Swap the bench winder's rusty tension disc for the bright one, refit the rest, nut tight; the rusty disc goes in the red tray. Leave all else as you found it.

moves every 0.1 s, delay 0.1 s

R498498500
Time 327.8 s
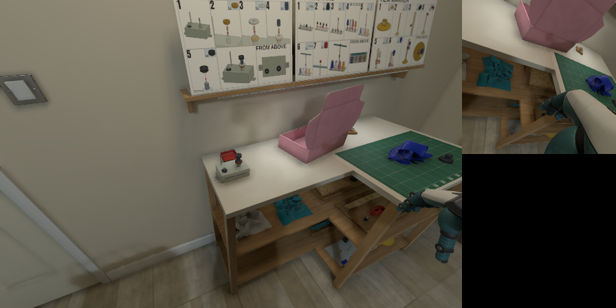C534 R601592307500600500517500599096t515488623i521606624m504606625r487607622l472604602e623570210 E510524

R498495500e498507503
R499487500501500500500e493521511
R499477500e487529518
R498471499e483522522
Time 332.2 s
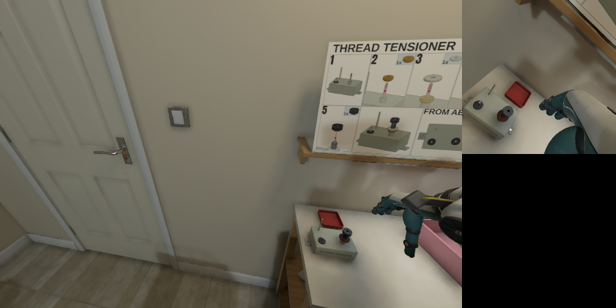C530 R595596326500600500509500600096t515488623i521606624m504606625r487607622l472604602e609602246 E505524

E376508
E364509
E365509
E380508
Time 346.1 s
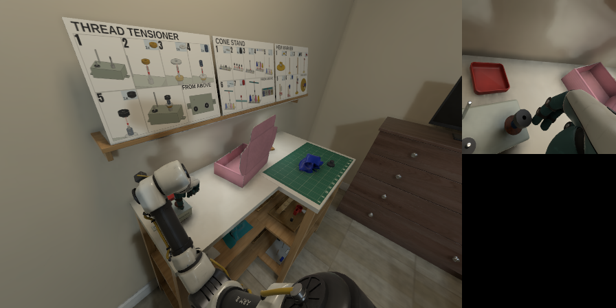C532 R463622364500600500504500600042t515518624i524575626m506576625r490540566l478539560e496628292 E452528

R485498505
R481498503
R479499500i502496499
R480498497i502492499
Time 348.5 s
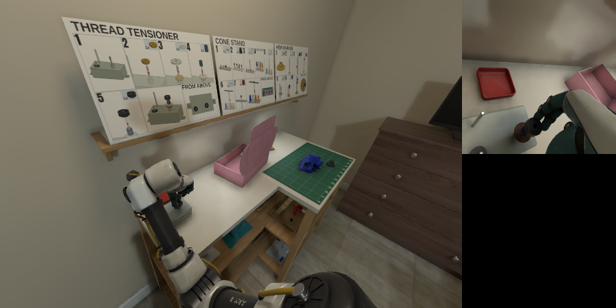C532 R457622366500600500505500600046t515519624i524583626m506576625r490540566l478539560e491625292 E452528

R483498491i500495500
R485498490m501491499
R489499500m501488499
R496498512m500486498
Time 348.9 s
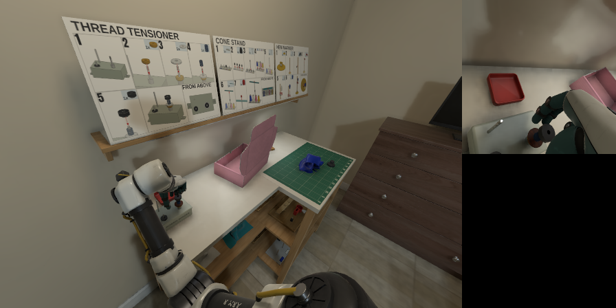C532 R451622364500600500504500600047t515518624i524577626m507584626r490540566l478539560e486623289 E452528

R512499516m500490498
R524500512m500499500
R521501505m500504501
hold
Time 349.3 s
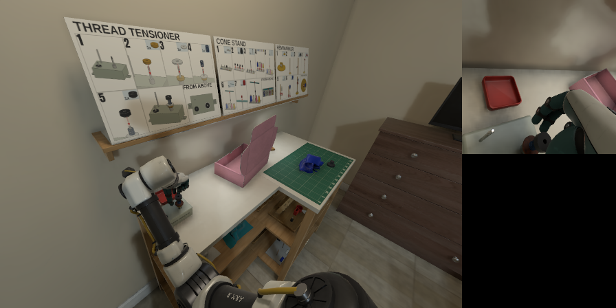C532 R455623370500600500504500600040t515518624i524576626m507571625r490540566l478539560e491624295 E452528

hold
hold
hold
R513497494
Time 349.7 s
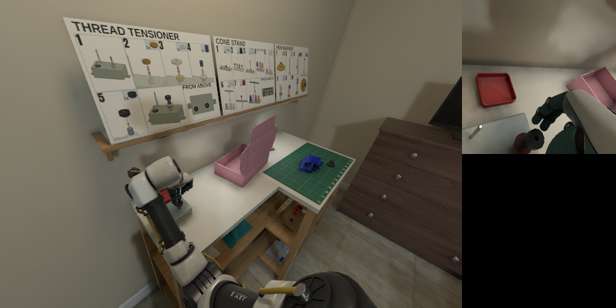C532 R456623370500600500504500600042t515519624i524576626m507575626r490540566l478539560e492624295 E452528

R524495489
R518496485
R503497485
R492499491
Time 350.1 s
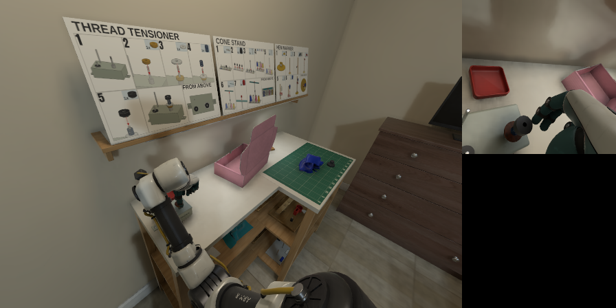C532 R463622367500600500504500600042t515519624i524576626m507575626r490540566l478539560e496627294 E452528

R488498499
R485498502i501497499
R482499500i501495499
R481498498i501493499
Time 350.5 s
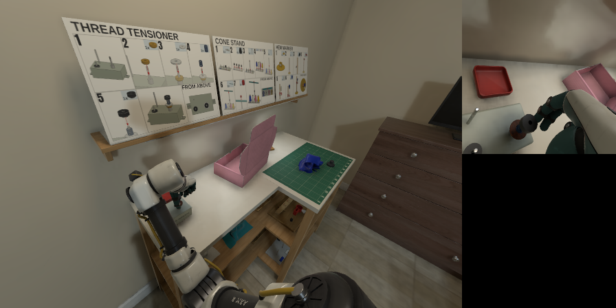C532 R459622366500600500505500600044t515519624i523581626m507575626r490540566l478539560e492626292 E452528

R483498497i501491499
R484499494i500491499m500496499
R486499493m500493498
R489499500i500501501m500489498
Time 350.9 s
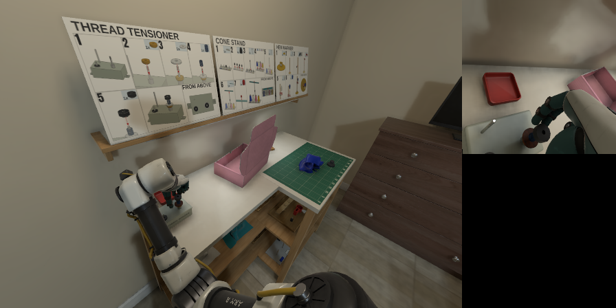C532 R453622365500600500505500600045t515518624i524573625m506583627r490540566l478539560e487624291 E452528

R496499509i500504501m500488498
R511500513m500490498
R522501511
R519500505m500501500
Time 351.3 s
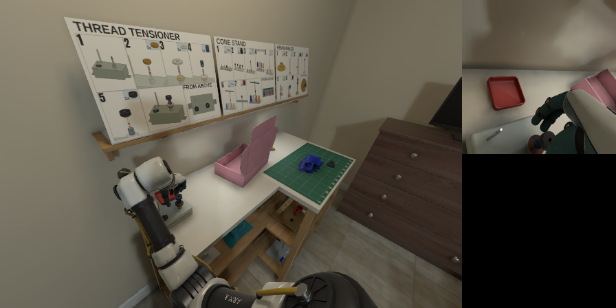C532 R452622368500600500504500600040t515518624i524575626m506572625r490540566l478539560e488623294 E452528

Rm500503501
Rm500504501
hold
hold
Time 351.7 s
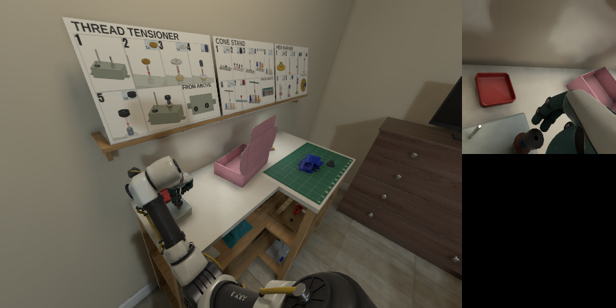C532 R456623370500600500504500600041t515519624i524575626m506574625r490540566l478539560e492624295 E452528

Rt500505500i500494500m500495500
Rm500495500
Rt500505500i500494500
Rt500504500i500494500m500495500
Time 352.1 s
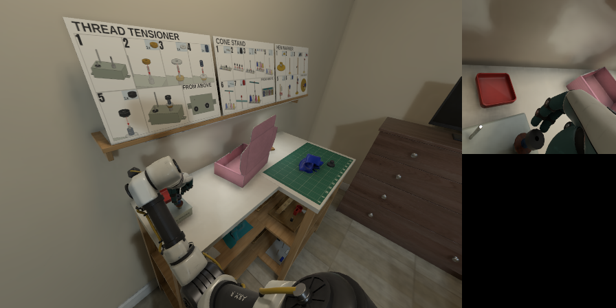C532 R456623370500600500504500600034t515522624i524571626m506571625r490540566l478539560e492624295 E452528

Rt500504500i500494500
Rt500504500i500494500m500495500
Rt500504500i500499500m500495500
Rt500505500m500495500
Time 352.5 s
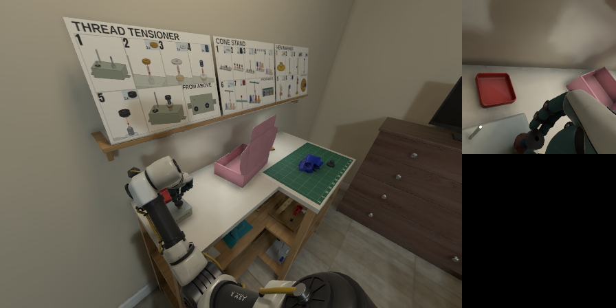C532 R456623370500600500504500600024t515526624i524565626m506566625r490540566l478539560e492624295 E452528

Rt500505500m500501500
Rt500503499i499495499m500499499l501500499
Rt500508497i499492498m500495498r500501498l501501498
Rt501513496i498490497m500492497r500500497l501500497
R500498499500490500500t501509498i499493498m500494498r500500497
R500498499500472500500r500500497l501500497
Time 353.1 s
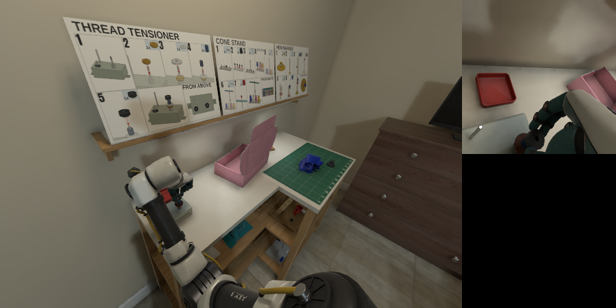C532 R456623370500600500504500600020t515529624i524564626m506564625r490540564l479539558e492624295 E452528

R501498499500459500500r500500497
R501497498501454500500m500496499r500500497l500500498
R500497498500453501500t500511497i499493498r500500497l500500498
R500497498500453501500t499512496m500495498l500500498
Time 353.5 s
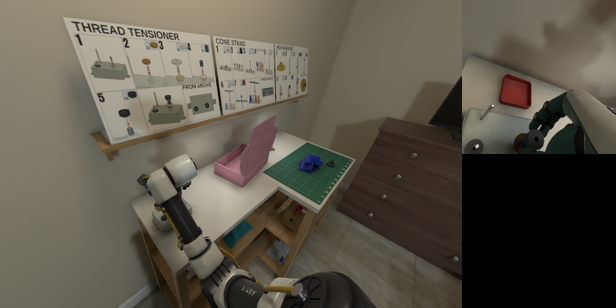C532 R457623370501600500456500590019t516529624i524564625m506563625r490540561l479539555e504626301 E452528

R500497498500453501500t500513496i498492498m499494498r500501497l500501498
R500497498500453500500m499494497l500501498
R500497498499452500500
R500496499499453501500r499501499l500501499
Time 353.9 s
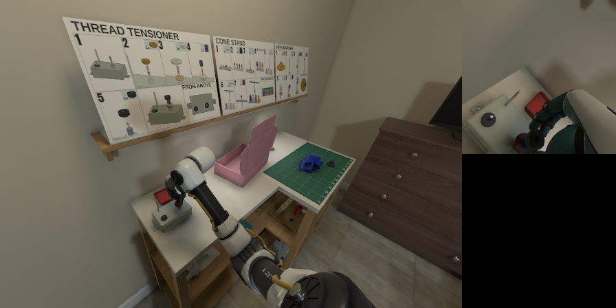C532 R456623370501600501410501544019t516530624i524564626m506564625r490541557l479540552e522621314 E452528

R500496499499453501500
R500497499499453501500
R500496499499463501500r500502499l500501499
R499495499500481501500
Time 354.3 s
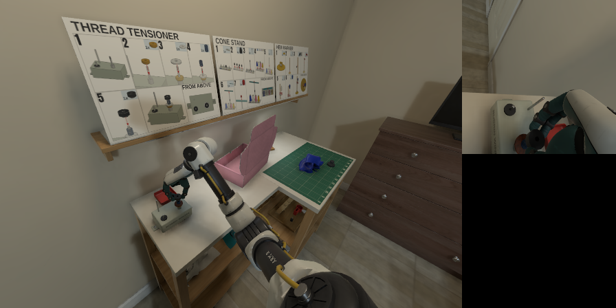C532 R456622370501600500402501478019t515529624i524564626m505563625r490541557l478541552e522612323 E452528

R500495499
Rt500508498i500494498m501496499
hold
hold
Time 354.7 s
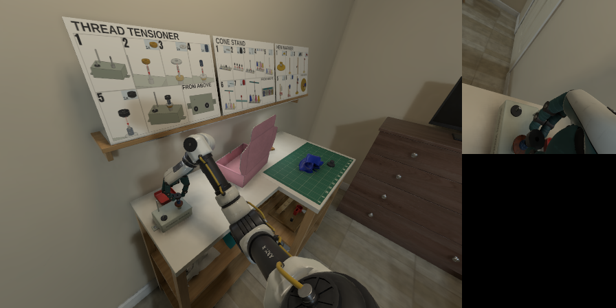C532 R456621370500600500408500462019t515529624i524564626m506563625r490543556l478542551e519609325 E452528

R500490499t500509498
R501482501500503500500
R505480506500510500500
R508485511500518500500
